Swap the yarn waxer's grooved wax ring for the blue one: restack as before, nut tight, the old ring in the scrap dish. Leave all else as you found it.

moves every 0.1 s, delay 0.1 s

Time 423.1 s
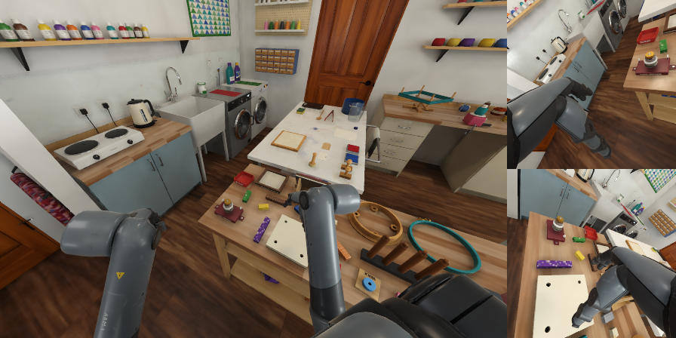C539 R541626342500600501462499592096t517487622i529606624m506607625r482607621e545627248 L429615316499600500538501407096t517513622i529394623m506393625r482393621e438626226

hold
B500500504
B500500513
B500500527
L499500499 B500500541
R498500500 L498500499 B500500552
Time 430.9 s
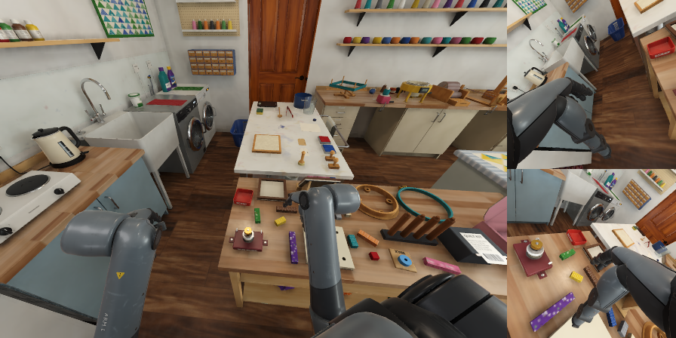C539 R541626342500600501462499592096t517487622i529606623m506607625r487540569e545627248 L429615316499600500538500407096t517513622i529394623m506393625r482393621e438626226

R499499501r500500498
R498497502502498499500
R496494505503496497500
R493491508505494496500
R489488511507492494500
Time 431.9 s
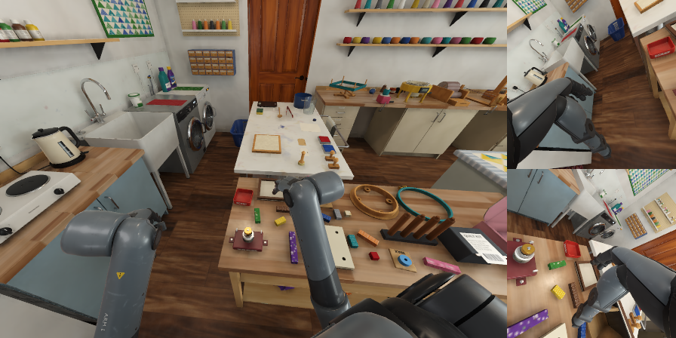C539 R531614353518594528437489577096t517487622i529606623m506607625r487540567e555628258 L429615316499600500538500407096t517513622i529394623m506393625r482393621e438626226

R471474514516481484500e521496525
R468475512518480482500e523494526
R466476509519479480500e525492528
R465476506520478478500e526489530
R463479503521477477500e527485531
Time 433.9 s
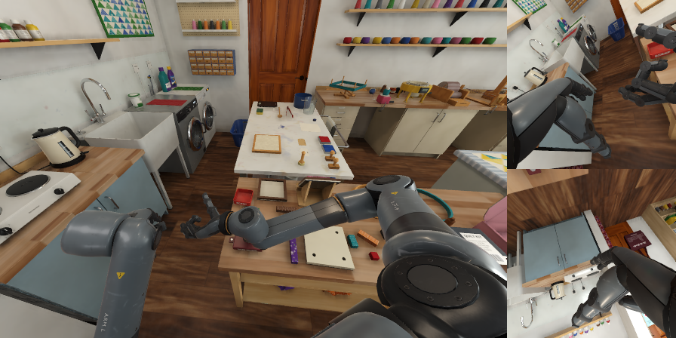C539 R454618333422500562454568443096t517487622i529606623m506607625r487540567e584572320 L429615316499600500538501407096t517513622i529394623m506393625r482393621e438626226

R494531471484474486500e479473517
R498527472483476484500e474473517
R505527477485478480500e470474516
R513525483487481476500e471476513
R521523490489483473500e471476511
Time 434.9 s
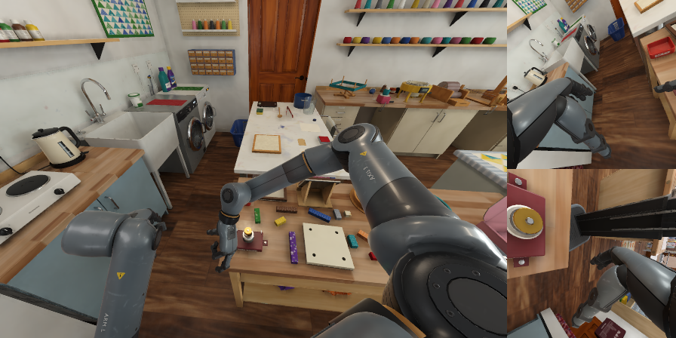C539 R474645322440580499551538423096t517487622i529606623m506607625r487540567e559549331 L429616316499600500538501407096t517513622i529394623m506393625r482393621e438626226

R527500515507478479500e477492502 Le500502502
R523497517507478482500e479494501
R521496518507479483500e481496500
R517492519507480484500e482497500 Le500499500
R515491518506483485500e484497500
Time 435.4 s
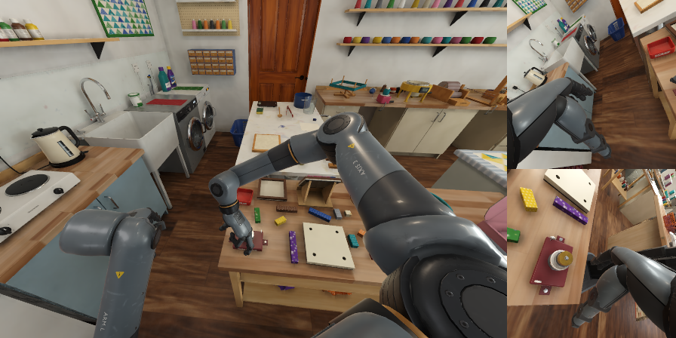C539 R488642332471595493586523454096t517487622i529606623m506607625r487540567e550544331 L429615316500600500538500407096t517513622i529394623m506393625r482393621e438626227

R513491517506486486500e484499500
R511491516505487487500e487501500
R508490514504490489500e488498499
R507491511504492490500e490498499
R506492510504494492500e493499499
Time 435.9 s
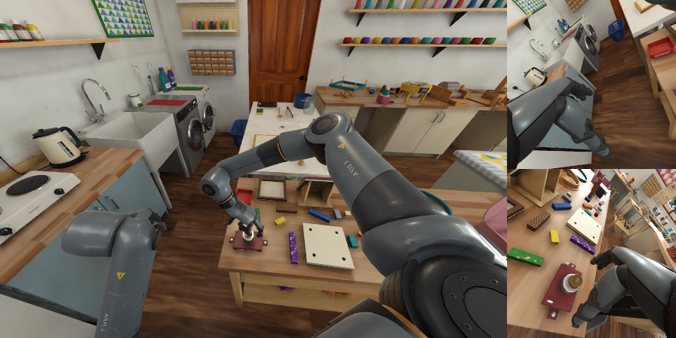C539 R495638340494600498597505475096t517487622i529606623m506607625r487540567e544544331 L429615316499600500538500407096t517513622i529394623m506393625r482393621e438626226

R503493507502496494500e495501500
R502497504501498496500e496502500
R501498502501499498500
hold
hold
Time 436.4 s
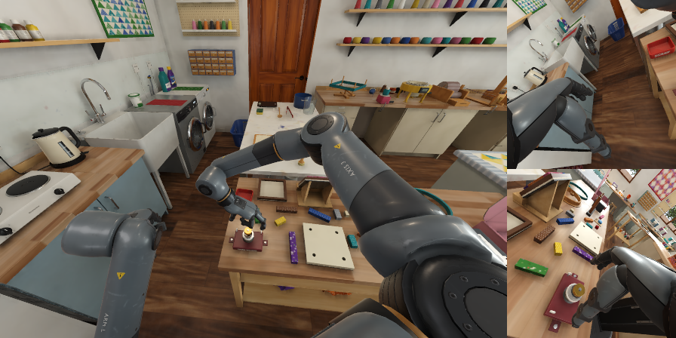C539 R497636343500600500598500479096t517487622i529606623m506607625r487540567e542544331 L429616316499600500538500407096t517513622i529394623m506393625r482393621e438626226

hold
R500501500500512500500t500505501i500496501m500495500
R501502500500525500500t500510502i499490501m500489500
R501503500500530500500t500514502i499489501m500488500
R501504500500530500500t500512501i499488500m500488500
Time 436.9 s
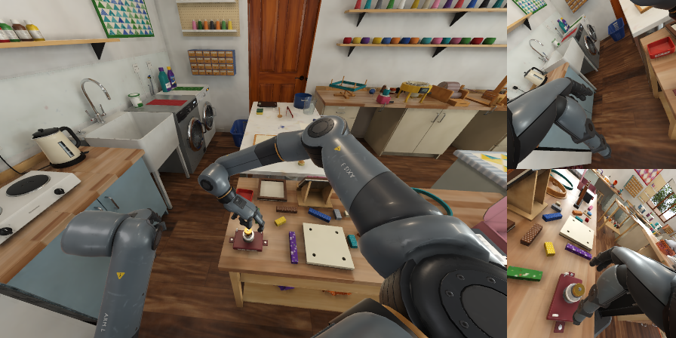C539 R497637343500600500588500452085t517495623i528596625m506597625r487540567e544547331 L429616316499600500538501407096t517513622i529394623m506393625r482393621e438626226

R501504500500530500500t500507500i499489500m500488500
R501504499500530500500i499489500m500488500
R501505499500530500500t500503498i499488500m500488500
R501505500500530500500t500509499i500495500m500495500
R501505500500530500500t500511500i500495500m500495500
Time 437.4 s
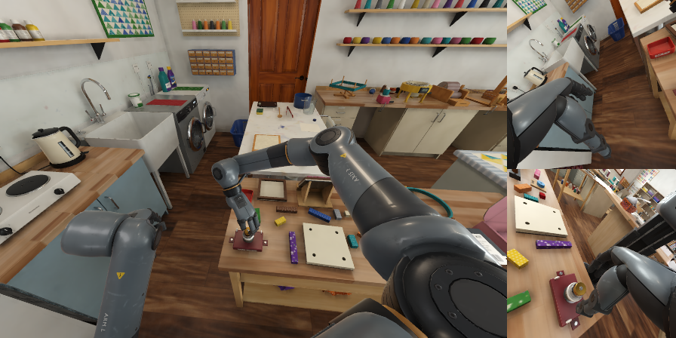C539 R497639342501600500548500412057t517507624i527580625m506580625r487540567e551553331 L429616316499600500538501407096t517513622i529394623m506393625r482393621e438626226

R501505500500530500500t500504500
R501505499500530500500t501517499i499488499m500489498r500500498e520502498
R501505499500529501500t500503500i500499500m500499500r500500501
R501505500500529501500t500507499i500497499m500497499r500500501
R501505500500530500500t499496500i500505500m500504501r500500501
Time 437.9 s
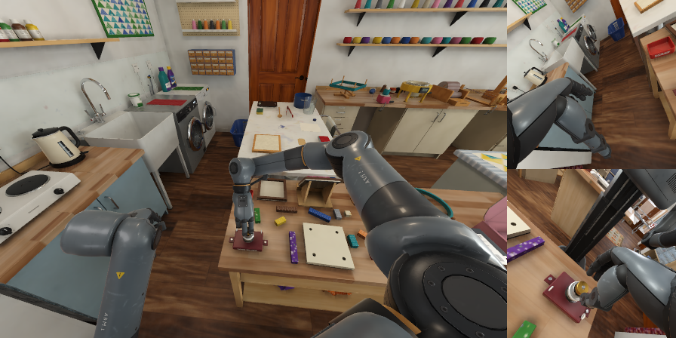C539 R498642342500600500494500400039t517519623i526574624m506575624r487540567e562555330 L429615316500600500538500407096t517513622i529394623m506393625r482393621e438626226

R501505500500530500500
R501505499500530500500
R501505499500529500500
R501505499500529500500
R500506500500530500500
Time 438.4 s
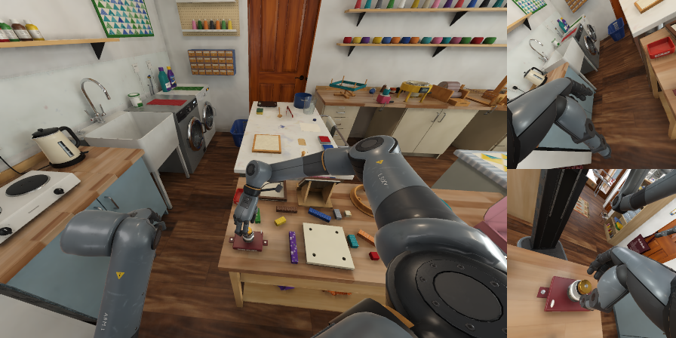C539 R498645342501600500442500418044t517516623i526577624m506577625r487540567e575556327 L429615316500600500538500407096t517513622i529394623m506393625r482393621e438626226

R500506500500530500500
R500505500500530501500
R500504500501530501500
R500505499501530500500
R500505499500529500500
